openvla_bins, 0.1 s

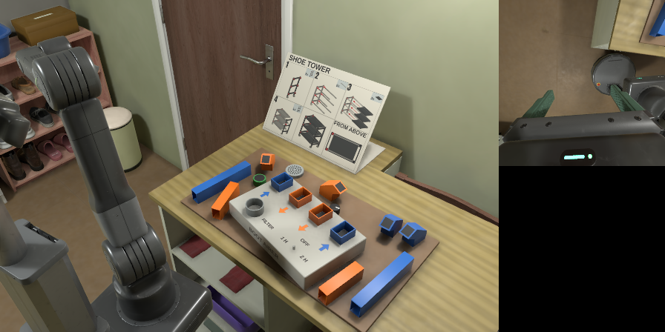R -489 -121 1292, 5 78 62, 85 30 -44, 110. Base. Camera 956, -5 -78 -62

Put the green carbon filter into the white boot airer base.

128 133 132 128 128 128 255 128 128 128
